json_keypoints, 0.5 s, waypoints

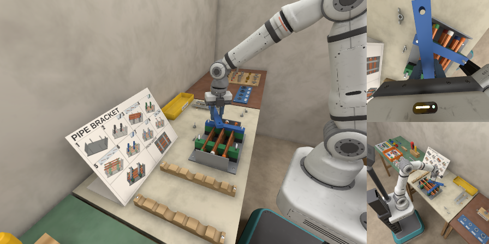R 508 50 144, 1 0 -100, -73 -68 0, 30. Base. Camera 185 661 558, 55 -63 -54, -77 -64 -4
{"arm": {"points": [507.4, 51.0, 263.8, 526.2, 67.4, 143.8, 490.1, 33.5, 143.8]}, "base": [0.0, 0.0, 0.000]}

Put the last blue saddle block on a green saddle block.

{"arm": {"points": [449.3, 105.6, 263.8, 450.3, 115.8, 143.8, 448.5, 95.6, 143.8]}}
